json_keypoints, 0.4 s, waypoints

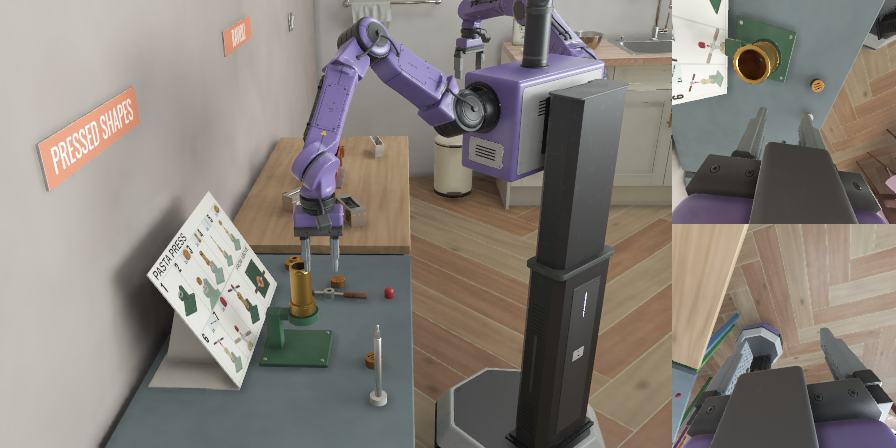R 622 -387 377, 0 0 -100, 0 -100 0, 94. L -6 703 250, 0 0 -100, -62 -78 0, 45. Base. Camera -981 1351 873, 74 -53 -42, -59 -80 -4
{"right": {"points": [622.1, -387.5, 497.0, 622.1, -330.4, 377.1, 622.1, -444.4, 377.0]}, "left": {"points": [-6.7, 703.1, 369.9, -26.3, 677.6, 249.9, 13.8, 728.2, 249.9]}, "base": [0.0, 0.0, 0.000]}

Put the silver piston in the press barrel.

{"right": {"points": [622.4, -387.4, 497.2, 622.5, -330.3, 377.3, 622.5, -444.3, 377.2]}, "left": {"points": [-168.6, 692.1, 333.6, -181.8, 662.6, 213.6, -155.8, 721.8, 213.6]}}
